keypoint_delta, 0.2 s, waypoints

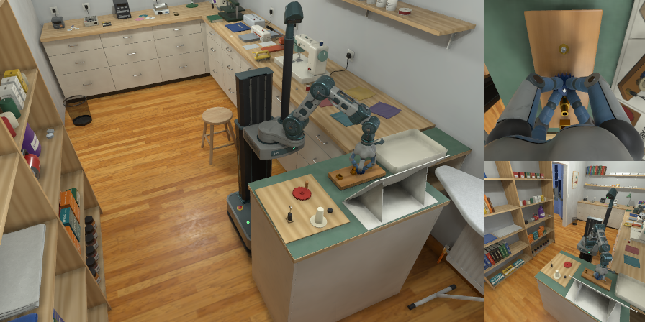R 584 1127 1307, 1 100 1, -41 1 -91, 17, tips 0 -17 157, 17 0 157, 0 19 158, -19 0 157. Base. Camera 2070, -2 63 77, 100 3 0

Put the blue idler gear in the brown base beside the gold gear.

R500501500493499487505499513t500503499i496500498m500497498r503500499
